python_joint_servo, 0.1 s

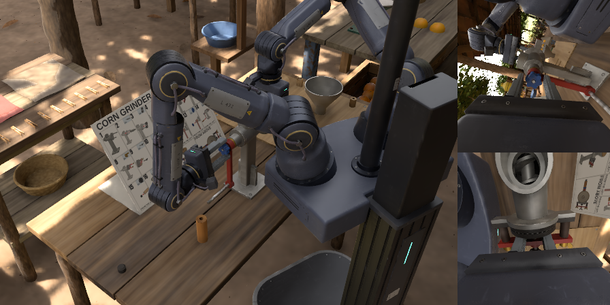R joints -20 60 54 104 123 -71 -9, 277 126 1019, 0 1 -100, 94 35 0, 30. L joints 65 40 -18 113 35 101 101, 206 320 1015, 35 -94 0, -20 -8 -98, 41. Torso joints 597. Base. Camera -682 829 1856, 66 -39 -64, -52 -86 -1
right.servo_j([-0.344, 1.044, 0.939, 1.815, 2.139, -1.241, -0.154])
right.gripper.move(0.030)
left.servo_j([1.129, 0.704, -0.318, 1.979, 0.616, 1.754, 1.767])
left.gripper.move(0.041)
torso.move(0.597)
base.move(0.000, 0.000, 0.000)

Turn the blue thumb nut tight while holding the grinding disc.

right.servo_j([-0.344, 1.042, 0.940, 1.815, 2.139, -1.243, -0.153])
right.gripper.move(0.000)
left.servo_j([1.089, 0.711, -0.367, 1.979, 0.629, 1.772, 1.942])
left.gripper.move(0.001)
